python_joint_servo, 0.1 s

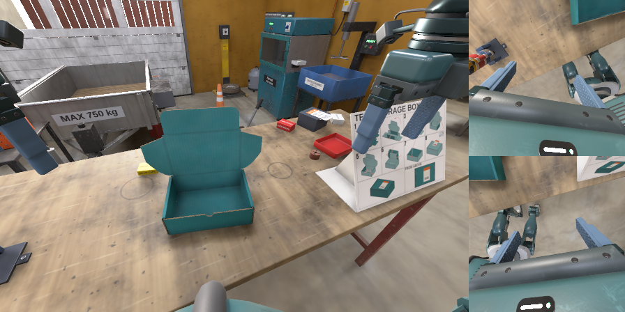R joints 125 63 -87 114 -60 114 -137, 336 -277 332, -1 -1 -100, 25 -97 1, 103. L joints 140 61 -106 113 123 -107 29, 345 271 334, 0 0 -100, -41 -91 0, 108. Torso joints 426. Base. Head -6 38. Camera 115 -8 486, 78 -8 -61, -10 -99 0
right.servo_j([2.182, 1.102, -1.523, 1.995, -1.042, 1.986, -2.388])
right.gripper.move(0.103)
left.servo_j([2.437, 1.059, -1.842, 1.968, 2.150, -1.862, 0.512])
left.gripper.move(0.108)
torso.move(0.426)
base.move(0.000, 0.000, 0.000)
head.move(-0.103, 0.662)

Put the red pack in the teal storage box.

right.servo_j([2.180, 1.104, -1.524, 1.993, -1.044, 1.985, -2.391])
left.servo_j([2.436, 1.056, -1.842, 1.967, 2.151, -1.861, 0.513])
base.move(0.012, -0.018, -0.016)
head.move(-0.102, 0.662)
